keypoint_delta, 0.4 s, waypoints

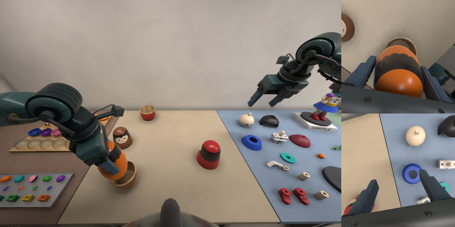R 363 232 390, 1 94 35, 100 0 -1, 75. L -179 315 201, 15 98 8, 50 0 -86, 79. Base. Head 0 36. Camera 1256, 0 59 81, 100 0 0

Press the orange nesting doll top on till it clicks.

R500500500 L504502501495500508505500491 B500500500
